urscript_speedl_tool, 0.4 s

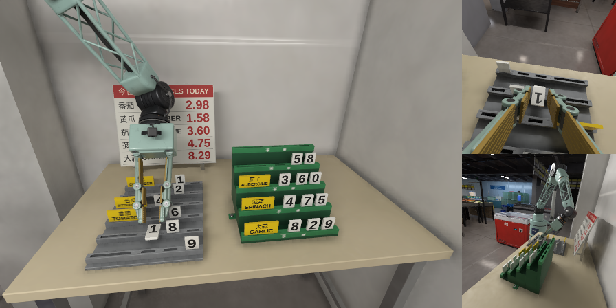R -201 394 482, 8 76 -64, -99 0 -12, 39. Base. Camera 456, 1 41 91, 100 -1 0

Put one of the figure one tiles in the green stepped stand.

speedl(in_tool([-0.013, 0.000, 0.019, 0.00, 0.00, 0.00]), a=5)
rq_move(199)
set_base([0.000, 0.000, 0.000])
